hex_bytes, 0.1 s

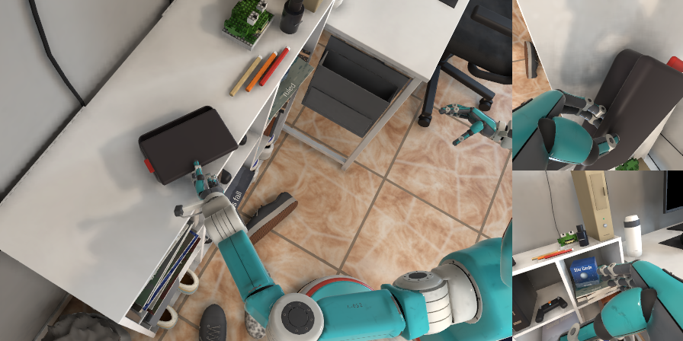R 533 848 457, -90 38 -22, -27 -8 96, 63, tips 10 -8 81, 14 69 82, 3 70 83, -8 70 80, -19 69 68. L -5 867 342, -32 -7 95, 2 -100 -7, 10, tips 10 -19 82, 16 -38 83, 4 -38 82, -7 -26 38, -14 -26 34. Camera 917, 12 92 36, 99 -13 0

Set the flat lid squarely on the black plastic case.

800800800800800800000800800800800800800800800800800800800800800800800800800800800800DBE80083480D8007DA80D8017E680D8008008007FF8177FF
